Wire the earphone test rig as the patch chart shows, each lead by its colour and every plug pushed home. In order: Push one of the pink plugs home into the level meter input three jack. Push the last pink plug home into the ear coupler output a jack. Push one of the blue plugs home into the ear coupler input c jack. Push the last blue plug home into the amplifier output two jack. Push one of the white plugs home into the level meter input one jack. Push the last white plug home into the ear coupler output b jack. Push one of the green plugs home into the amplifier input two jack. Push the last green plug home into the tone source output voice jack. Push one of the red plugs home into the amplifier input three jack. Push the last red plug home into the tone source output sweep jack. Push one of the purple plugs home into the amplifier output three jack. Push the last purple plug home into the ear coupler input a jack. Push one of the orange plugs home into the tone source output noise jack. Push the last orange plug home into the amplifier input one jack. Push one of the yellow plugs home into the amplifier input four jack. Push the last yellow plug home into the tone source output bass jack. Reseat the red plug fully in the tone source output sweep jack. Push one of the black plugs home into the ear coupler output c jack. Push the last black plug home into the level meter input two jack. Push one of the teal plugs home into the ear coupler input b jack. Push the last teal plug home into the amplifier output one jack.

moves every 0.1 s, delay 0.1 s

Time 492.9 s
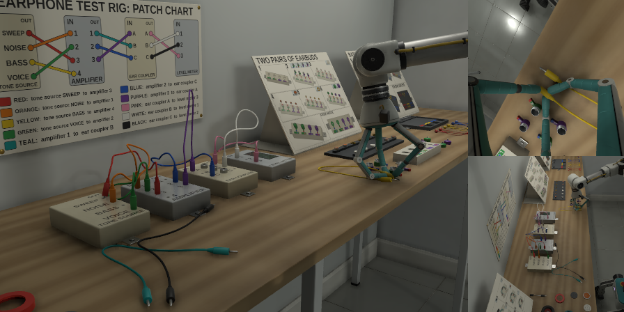C514 R588585508518597486423522559012t500483664i509505666m491504666e655496474

R500497499t500509497i488494494m512494494
R500491499m512494493
R501484498500501500500
R502471496500502500500t500509496i488494493
R504460494500503500500m512494493
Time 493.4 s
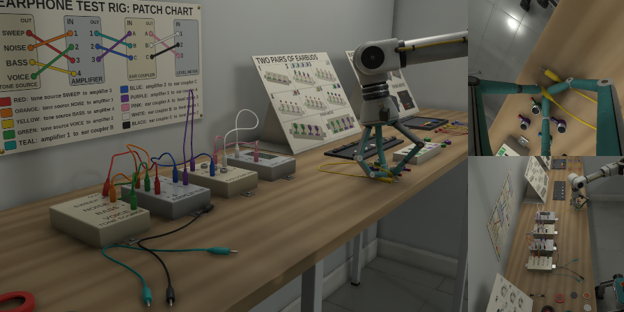C514 R588583508518597486423523559010t500484665i509505666m492504666e655496474

R505448492501505501500
R507440490501507501500
R508433489501508501500
R509429488501509500500
R509428488501509500500
